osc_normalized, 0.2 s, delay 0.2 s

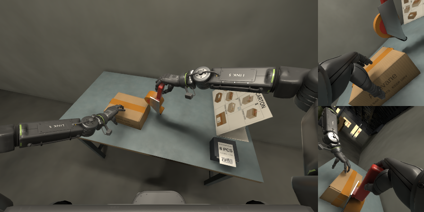R 548 -5 324, 16 45 -88, 36 80 48, 17, tips 10 21 104, 21 51 105, 2 50 105, -8 36 47, -18 35 43. L 531 229 137, 37 -17 -91, -83 38 -41, 81, tips 13 10 103, 19 -80 107, 4 -87 106, -11 -90 102, -23 -88 85. Base. Head 0 50. Camera 131 1 706, 64 0 -77, 0 -100 0

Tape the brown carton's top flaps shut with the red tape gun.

[0.015, 0.007, 0.017, -0.022, 0.005, 0.002, 0.96, 0.000, 0.000, 0.000, 0.000, 0.000, 0.000, 0.000, 0.000, 0.000, 0.000, 0.000, 0.000, 0.000, 0.000, 0.000, 0.175, 0.166, 0.089, 0.035, 0.075, -0.003, -1.00, 0.000, 0.000, 0.000, 0.001, -0.008, -0.002, 0.000, 0.000, 0.000, 0.000, 0.000, 0.000, 0.000, 0.000, 0.000, 0.000, 0.000, 0.000, 0.000, 0.000]
